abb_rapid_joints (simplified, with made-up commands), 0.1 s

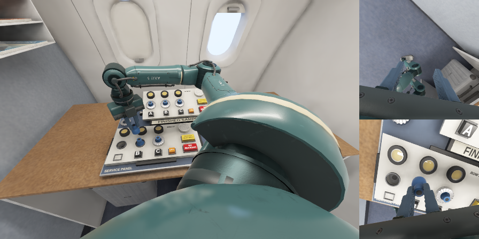R joints 84 58 -80 110 -91 97 70, 429 -260 126, -1 -1 -100, -31 -95 1, 18. L joints 90 109 -70 130 -77 105 88, 239 438 196, 0 0 -100, 92 -40 0, 60. Torso joints 360. Base. Head -57 42. Camera 76 -70 475, 41 -62 -67, -83 -55 0
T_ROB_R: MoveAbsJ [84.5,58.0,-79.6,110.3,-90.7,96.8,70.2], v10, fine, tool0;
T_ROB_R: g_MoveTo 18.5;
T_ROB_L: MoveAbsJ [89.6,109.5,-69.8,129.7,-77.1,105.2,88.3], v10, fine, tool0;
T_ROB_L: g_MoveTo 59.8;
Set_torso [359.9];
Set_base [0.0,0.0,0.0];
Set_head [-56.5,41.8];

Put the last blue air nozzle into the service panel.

T_ROB_R: MoveAbsJ [83.3,49.9,-80.5,106.1,-92.9,95.7,74.9], v400, fine, tool0;
T_ROB_R: g_MoveTo 0.0;
Set_base [-0.1,0.0,0.0];
